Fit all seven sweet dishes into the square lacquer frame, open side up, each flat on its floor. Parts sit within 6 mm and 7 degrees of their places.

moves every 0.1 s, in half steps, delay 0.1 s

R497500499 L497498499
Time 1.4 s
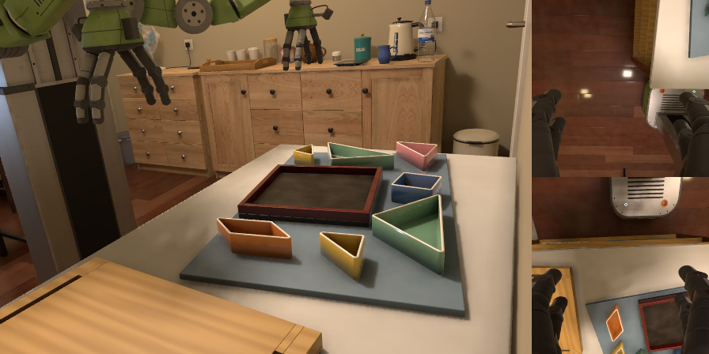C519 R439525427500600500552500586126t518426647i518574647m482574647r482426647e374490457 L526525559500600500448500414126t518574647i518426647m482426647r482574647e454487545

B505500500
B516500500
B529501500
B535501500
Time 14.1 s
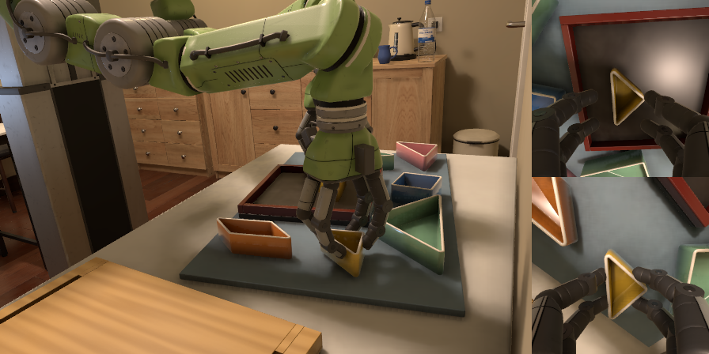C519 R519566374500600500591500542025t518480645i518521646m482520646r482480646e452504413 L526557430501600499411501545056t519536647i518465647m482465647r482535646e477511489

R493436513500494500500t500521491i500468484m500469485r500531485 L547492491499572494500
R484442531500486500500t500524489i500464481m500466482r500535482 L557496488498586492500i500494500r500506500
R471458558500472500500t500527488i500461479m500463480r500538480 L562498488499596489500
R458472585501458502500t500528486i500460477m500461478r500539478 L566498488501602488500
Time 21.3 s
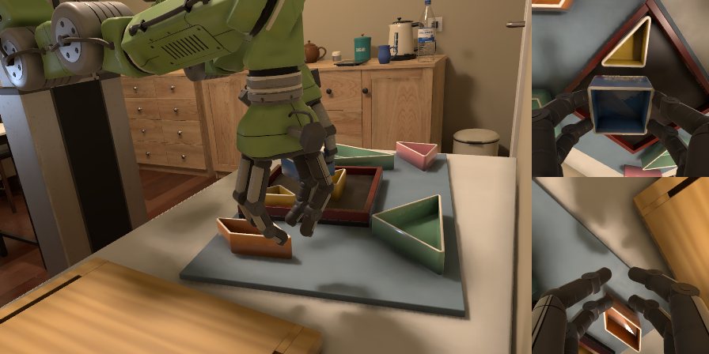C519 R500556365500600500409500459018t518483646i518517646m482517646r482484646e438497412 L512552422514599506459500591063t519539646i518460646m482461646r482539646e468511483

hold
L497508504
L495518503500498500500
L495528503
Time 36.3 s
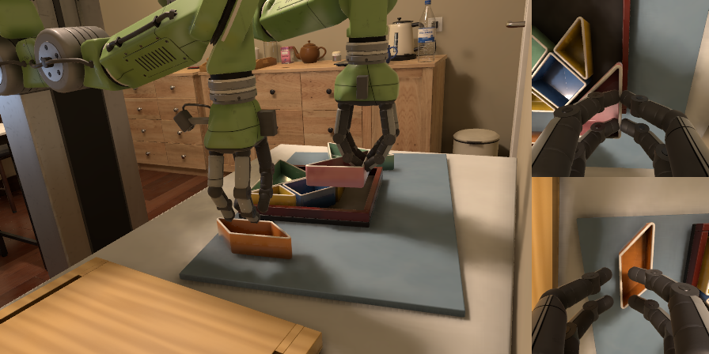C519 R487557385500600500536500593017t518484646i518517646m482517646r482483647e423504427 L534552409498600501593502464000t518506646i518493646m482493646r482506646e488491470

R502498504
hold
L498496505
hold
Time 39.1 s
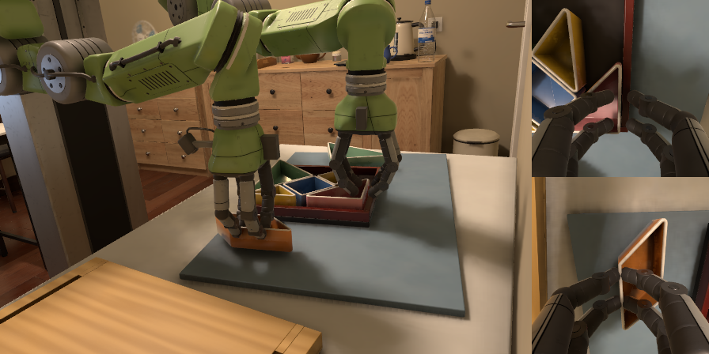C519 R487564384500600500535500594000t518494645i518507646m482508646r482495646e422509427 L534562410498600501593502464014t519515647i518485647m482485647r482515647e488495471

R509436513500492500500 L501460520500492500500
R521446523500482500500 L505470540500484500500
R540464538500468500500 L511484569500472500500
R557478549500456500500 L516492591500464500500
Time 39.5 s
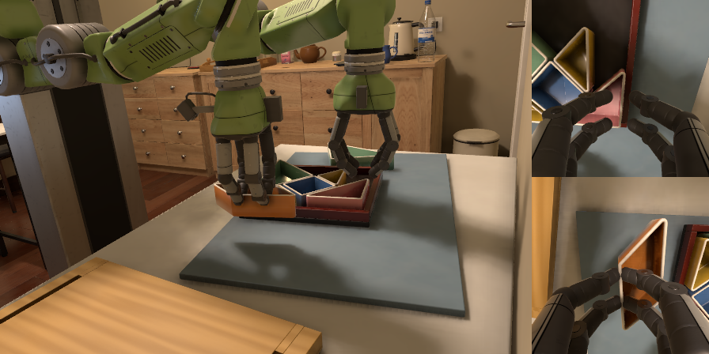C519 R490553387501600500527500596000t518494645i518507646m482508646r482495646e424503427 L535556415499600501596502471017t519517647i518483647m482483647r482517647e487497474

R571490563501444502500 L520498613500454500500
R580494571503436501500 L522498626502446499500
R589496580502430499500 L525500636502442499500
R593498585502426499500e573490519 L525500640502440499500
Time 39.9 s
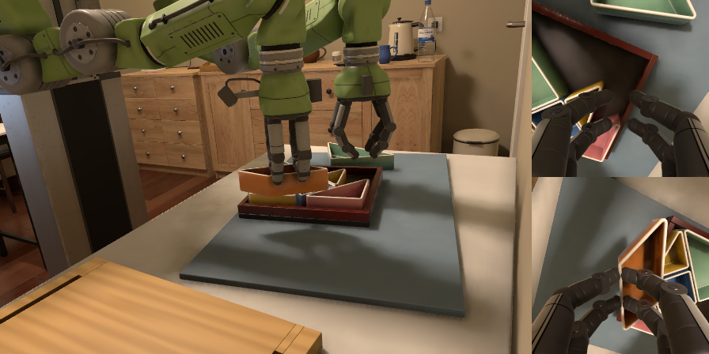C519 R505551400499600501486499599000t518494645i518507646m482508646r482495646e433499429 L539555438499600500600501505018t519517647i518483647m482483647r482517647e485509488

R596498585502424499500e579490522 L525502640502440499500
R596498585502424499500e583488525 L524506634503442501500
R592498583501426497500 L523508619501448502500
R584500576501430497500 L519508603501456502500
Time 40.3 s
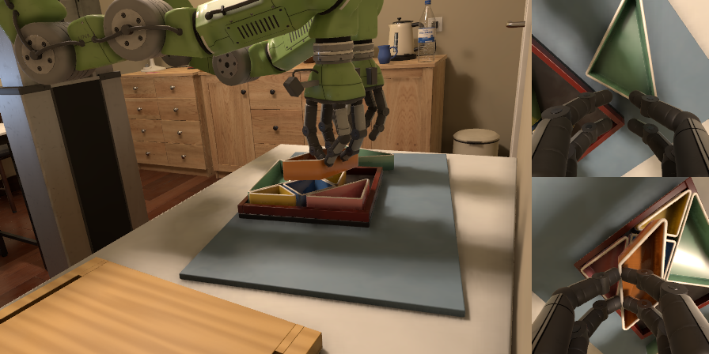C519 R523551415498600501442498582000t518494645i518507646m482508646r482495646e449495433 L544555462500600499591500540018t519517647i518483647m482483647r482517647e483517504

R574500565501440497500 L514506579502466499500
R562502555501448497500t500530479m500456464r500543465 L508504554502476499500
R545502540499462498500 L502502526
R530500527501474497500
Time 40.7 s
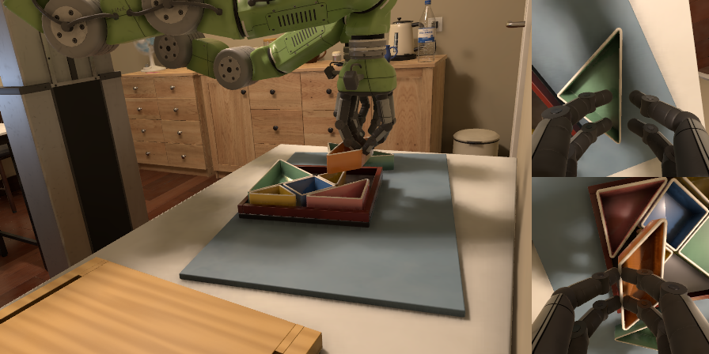C519 R540552431497600501411497546000t518494645i518507646m482508646r482495646e464487439 L548557480500600499578500563018t519517647i518483647m482483647r482517647e482520512

R514500513501486497500
L497498499
R497498499
hold
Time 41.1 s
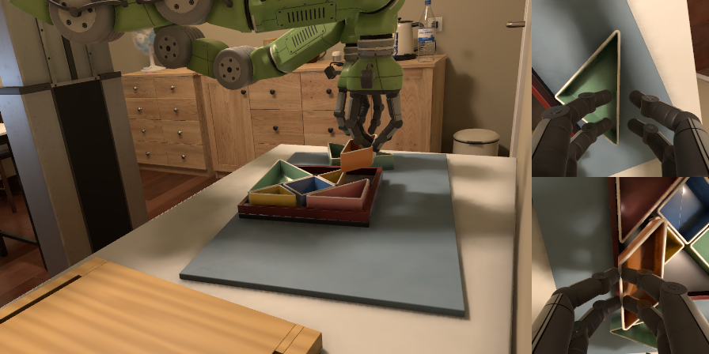C519 R544552433498600500407498538000t518494645i518507646m482508646r482495646e468484441 L548557480500600500578500563018t519517647i518483647m482483647r482517647e482520512

hold
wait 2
R494498497 L496498497
L495498496
R494498497
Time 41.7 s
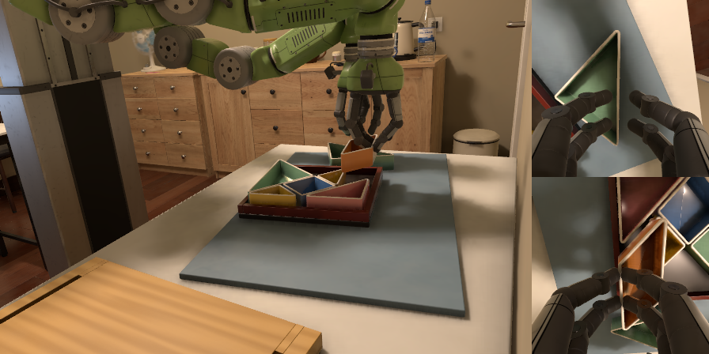C519 R544552433498600500407498538000t518494645i518507646m482508646r482495646e468484441 L548557480500600500578500563018t519517647i518483647m482483647r482517647e482520512

hold
hold
hold
R494504501 L495512498
R493514504e500520500 L493528499503498501500t500497500i500503500m500503500r500497500e497508499
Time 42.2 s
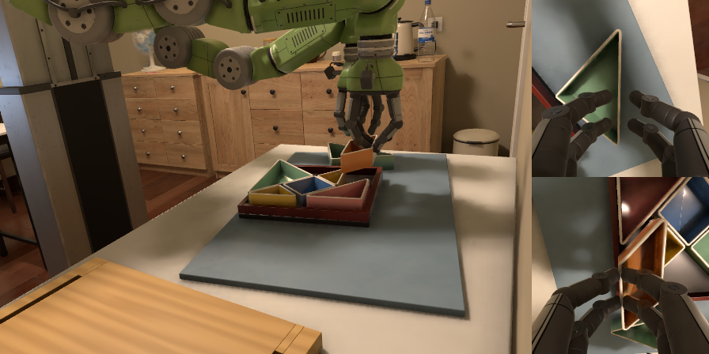C519 R544553433498600500407498538000t518494645i518507646m482508646r482495646e468484440 L547557480500600500578500563018t519517647i518483647m482483647r482517647e482520512

R492524502e500530500 L493540499t500495500i500505500m500505500r500495500e498504501
R493526499 L496538500t500495500i500505500r500495500
R491526496e501508497 L497532499t500495500i500505500m500505500r500495500e498524501
R489524497 L497520499t500495500i500505500m500505500r500495500
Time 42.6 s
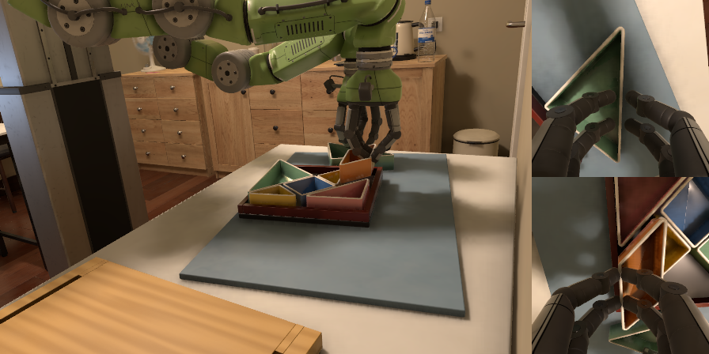C519 R543558433498600500407498538000t518494645i518507646m482508646r482495646e467489440 L547566480499600501577500564008t519512647i518488647m482487647r482513647e480522513

R489524497 L497510499t500495500i500505500m500505500r500495500
R495522498 Lt500495500i500505500m500505500r500494500
R496520500 Lt500499500i500501500m500501500r500497500
R497514499t500523485i500464475m500464474r500535476 Lt500486493i500520490m500519490r500481490
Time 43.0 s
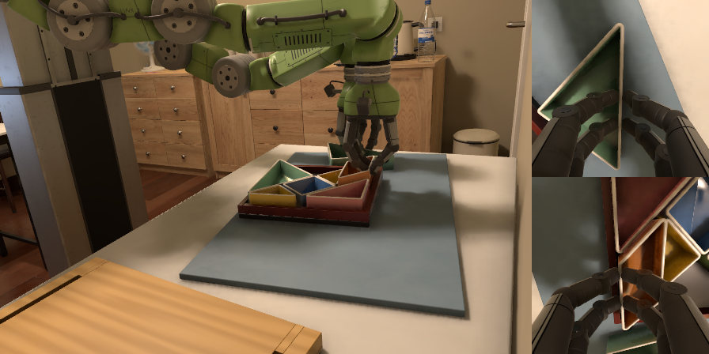C519 R542563432498600500407498538000t518494645i518507646m482508646r482495646e467491440 L547568479500600501577500564001t519508648i518491648m482491647r482508648e480525513

R497508499t500508496i500486494m500486494r500513494 Lt500474483i500537474m500536475r500465475
R497504499t500499500i500500501m500500501r500500501 L497500499t500466475i500546461m500545462r500455461
Rt500499500i500501500m500501500r500499500 Lt500468476i500545462m500544463r500457463
Rt500499499i500502499m500501499r500499499 Lt500469477m500544464r500457464
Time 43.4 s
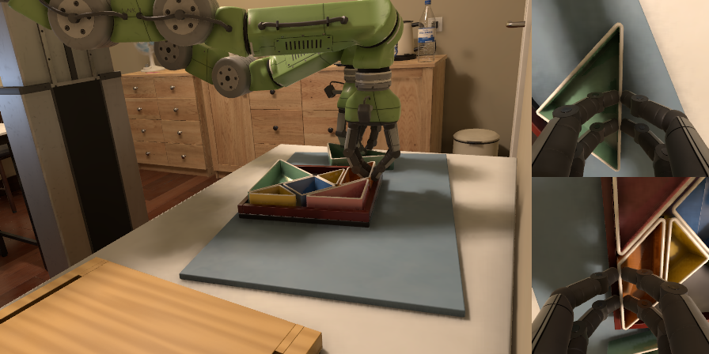C519 R542565432498600500407498538000t518492646i518508647m482510647r482493647e467492440 L547568479500600501577500564000t519505646i518493646m482493646r482506646e480525513

Rt500499499i500502499m500501499r500499499
Rt500496499i500505499m500504499r500494499
Rt500494501i500505500m500506500r500492500
Rt500495501m500504500
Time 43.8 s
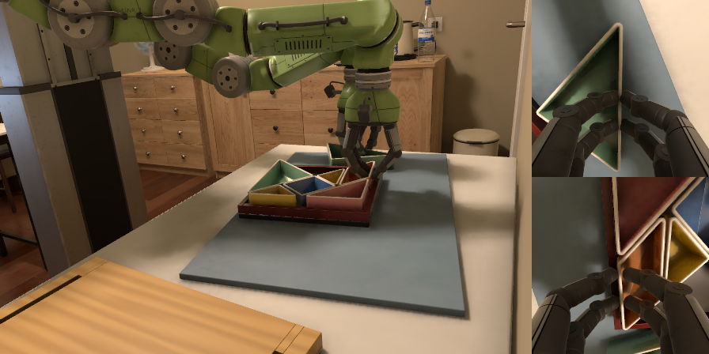C519 R542565432498600500407498538007t518489645i518511646m482512646r482490646e467492440 L547568479500600501577500564000t519505645i518492646m482493645r482506646e480525513

Rt500498501m500502501r500496501
R496488500i500501501
R496474500 L498496501
R496456500 L498484501
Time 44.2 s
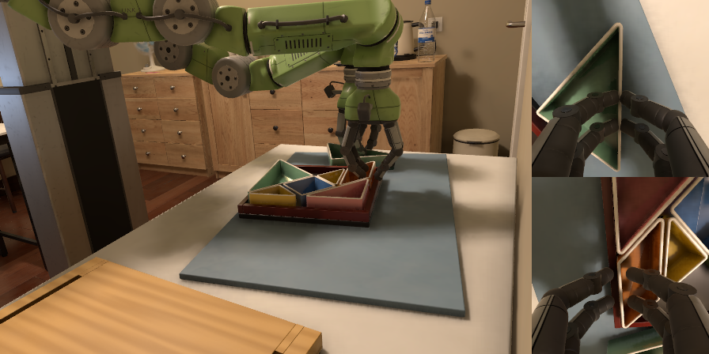C519 R542564432498600500407498538013t518485646i518515646m482516647r482484647e467491440 L547568479500600501577500564000t519505645i518492646m482493645r482506646e480525513

R494446497t500496500i500504500m500503500r500497500e496494497 L496468500
R489438483t500491501i500509500m500508500r500492500e494496489 L497446499e504484498
R483442466t500486501i500514500m500514500r500487500 L494434497500498500500
R472450442t500485500i500515500m500515500r500485500 L485432485498490501500
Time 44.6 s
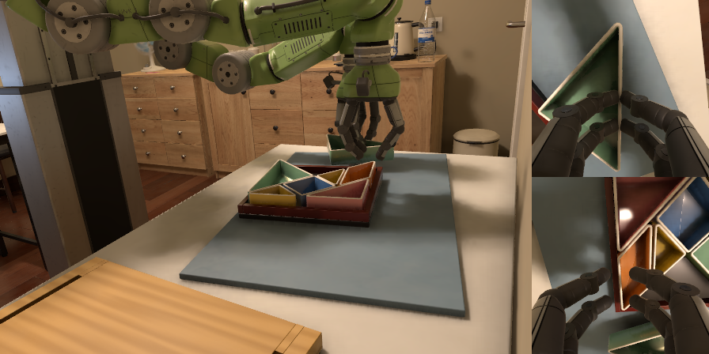C519 R542553430498600500407498538024t518480647i518520647m482520647r482480647e466490440 L547561480500600501577499564000t519505645i518492646m482493645r482506646e481523512

R463464420500500500500 L470444468499482503500
R457478403 L452464451499468503500
R453488392 L436482436499458503500
R451494388500500500500 L430494430496454502500
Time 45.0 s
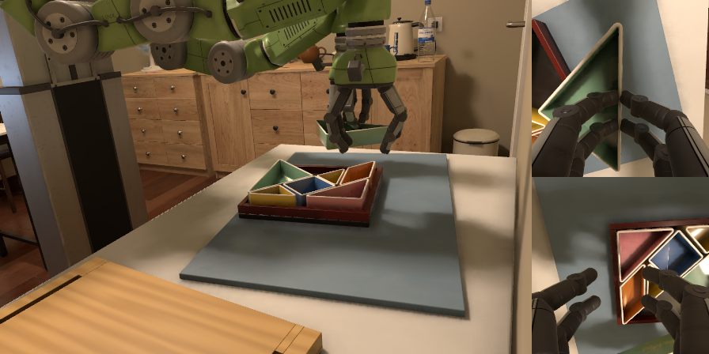C519 R535547413499600500407499538049t518467646i518532647m482532647r482467647e461490433 L540551472499600500565501576000t519505645i518492646m482493645r482506646e479516510

R452498390499500498500 L433500431496454502500
R456498397 L444502444496462502500
R460498410 L457502461496472502500
R470498432 L476500481498484501500
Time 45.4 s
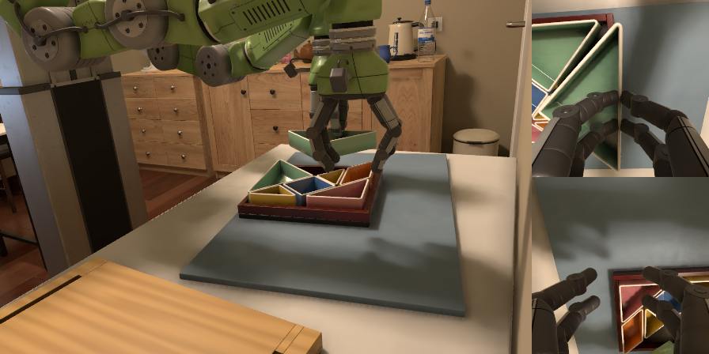C519 R526546391500600501407499538050t518467646i518533647m482533647r482467647e455491422 L527552459499600498540502592000t519505645i518492646m482493645r482506646e473517507

R479498455
R489498479 L498498501498500501500
L499498503
R498498501 Le495456507
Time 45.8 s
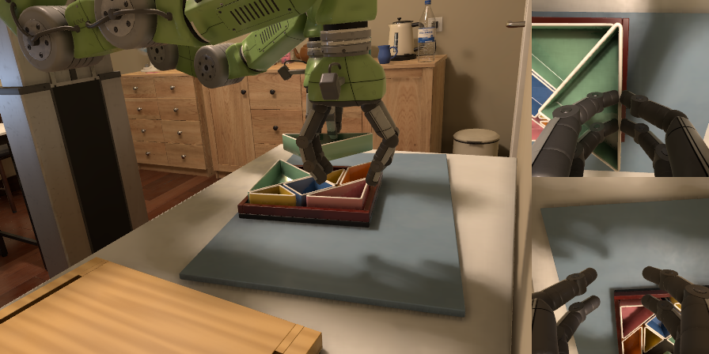C519 R522547383499600500407499538050t518467646i518533647m482533647r482467647e453490417 L525552457498600497536503593000t519505645i518492646m482493645r482506646e472518506

hold
Le494456505
Le494456505
R497498504 Le494456505
R498498505 Le494456505
Le494456505
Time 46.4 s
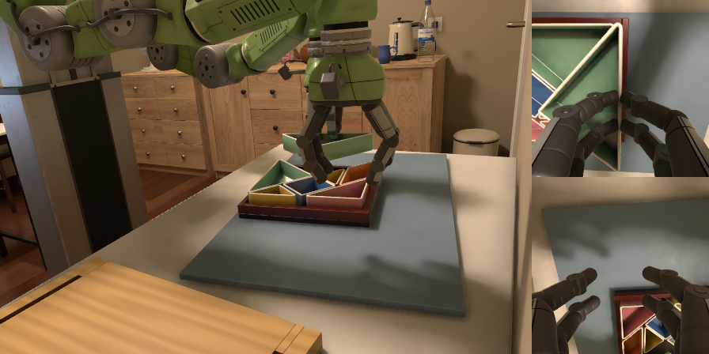C519 R522547383499600500407499538050t518467646i518533647m482533647r482467647e453490417 L526552457498600497536503593000t519505645i518492646m482493645r482506646e472518506

R499498503 Le494456505
Le494456505
Le494456505
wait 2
L496506502t500470479i500545461r500458465
L496516502501500502500
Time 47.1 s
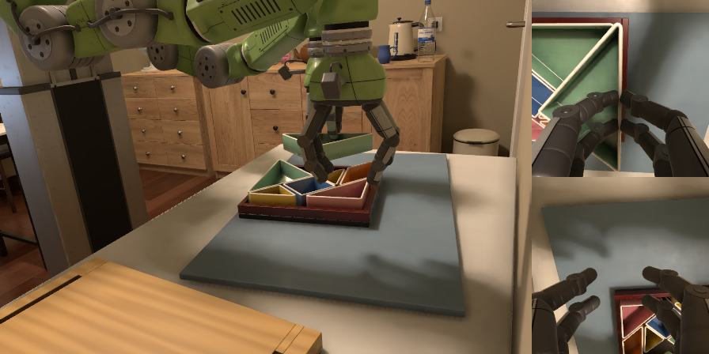C519 R523547383499600500407499538050t518467646i518533647m482533647r482467647e454490417 L526552457498600497536503593000t519505645i518492646m482493645r482506646e472518506

L496524500e502508499
L497526499e498508501
L496528497e496510502
L495524494e497510499
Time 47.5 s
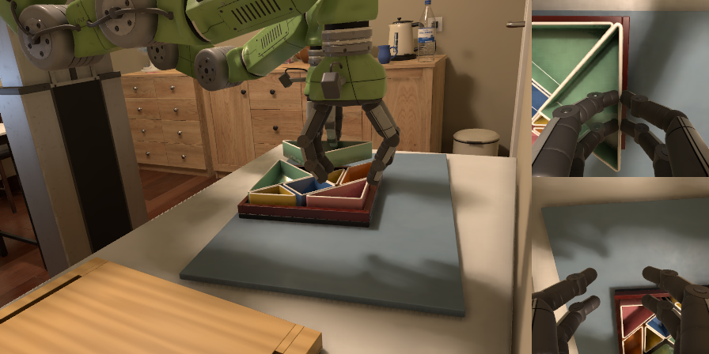C519 R523546383499600500407499538050t518467646i518533647m482533647r482467647e454490417 L525557457497600498536503593000t519505645i518492646m482493645r482506646e471520506

L495522496
L497522499
L498518501
L499514503t500476485i500537473m500535476r500466476
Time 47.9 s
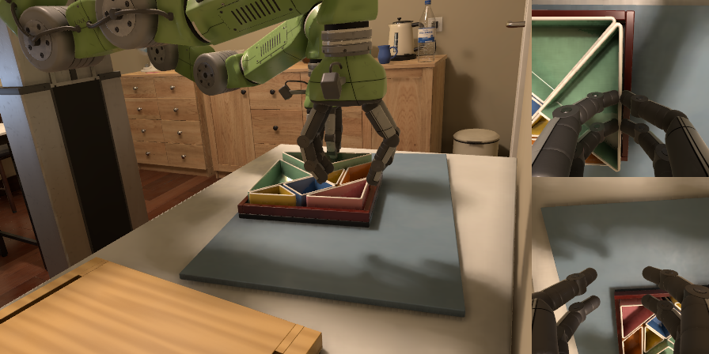C519 R523547383499600500407499538050t518467646i518533647m482533647r482467647e454490417 L525562456497600498536503593000t519505645i518492646m482493645r482506646e471522506

L497510504t500491496i500515493m500514494r500487494
L499506503t500501500i500500501m500500501r500500501
Lt500501500i500499500m500499500r500501500
Lt500501499i500499499m500499499r500501499
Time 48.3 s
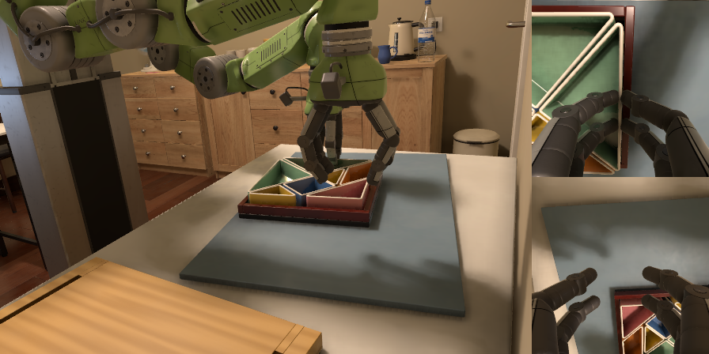C519 R523546383499600500407499538050t518467646i518533647m482533647r482467647e454490417 L525565456497600498536503593000t519507646i518492647m482492646r482507646e470524507

Lt500501499i500498499m500499499r500501499
Lt500505499i500495499m500495499r500505499
Lt500506500i500495500m500494500r500507500
Lt500505501m500496501r500505501
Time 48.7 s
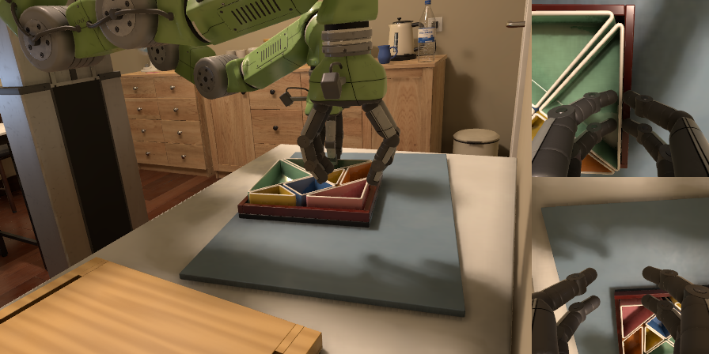C519 R523547383499600500407499538050t518467646i518533647m482533647r482467647e454490417 L525565456497600497536503593007t519511645i518488646m482488646r482511646e470524507

Lm500498501r500503501
hold
hold
L499500503
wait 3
L496486502
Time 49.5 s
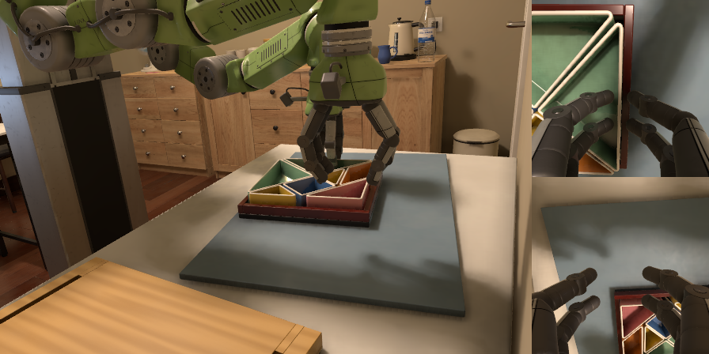C519 R523547383499600500407499538050t518467646i518533647m482533647r482467647e454490417 L525565457497600497536503593014t519515646i518485646m482485647r482515647e470524507

L498472501
L498452501
L499440503t500503500i500497500m500497500r500503500
L502434517t500509500i500491500m500492500r500509500
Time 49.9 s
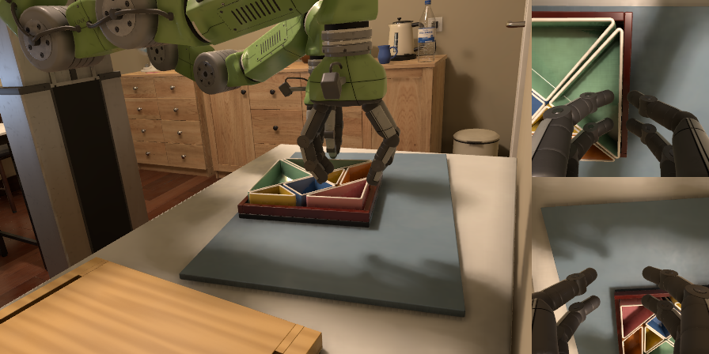C519 R523547383499600500407499538050t518467646i518533647m482533647r482467647e454490417 L525559457498600497536503593014t519515646i518485646m482485647r482515647e471521507

L508440532502500499500t500514500i500486500m500486500r500514500
L512452550504500498500t500517500i500483500m500483500r500517500
L513464561504500498500t500515500i500484500m500484500r500516500
L512476559503500496500
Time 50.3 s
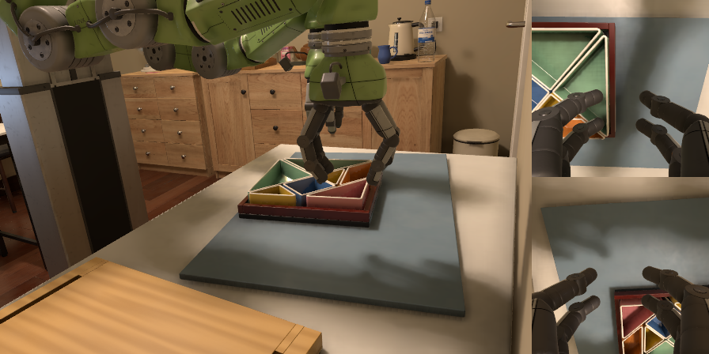C519 R523547383499600500407499538050t518467646i518533647m482533647r482467647e454490417 L527548464499600498536502593045t519531647i518470646m482470647r482530647e471513509

L510486545
L506492524504500498500
hold
L498498501
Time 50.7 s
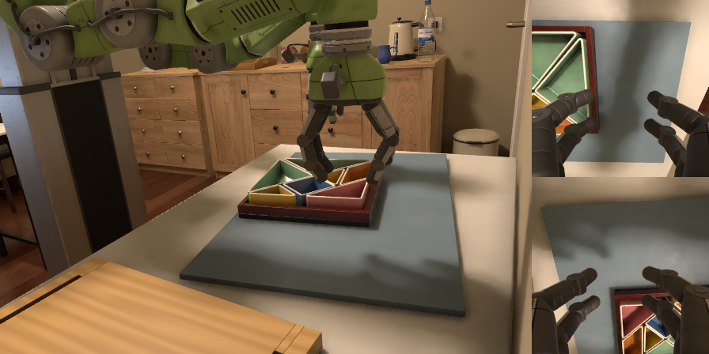C519 R523546383499600500407499538050t518467646i518533647m482533647r482467647e454490417 L529545472500600500536500593059t519538647i518462646m482463647r482537647e470510513

hold
hold
hold
hold
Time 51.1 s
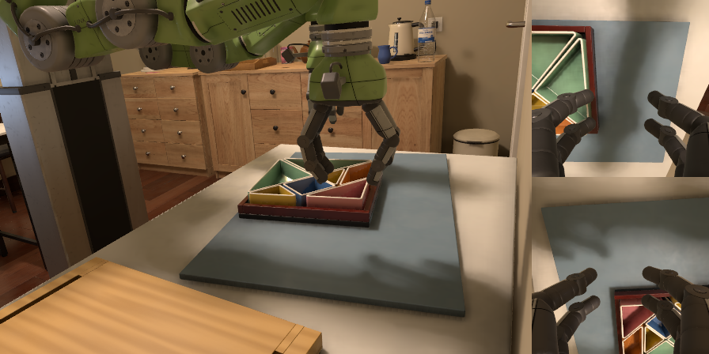C519 R523547383499600500407499538050t518467646i518533647m482533647r482467647e454490417 L529545472500600500536500593060t519538647i518462646m482463647r482538647e469510513

hold
hold
hold
hold
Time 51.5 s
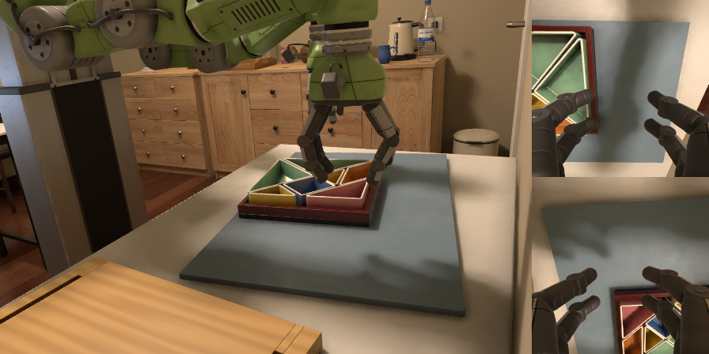C519 R523547383499600500407499538050t518467646i518533647m482533647r482467647e454490417 L529545472500600500536500593060t519538647i518462646m482463647r482538647e469510513

done
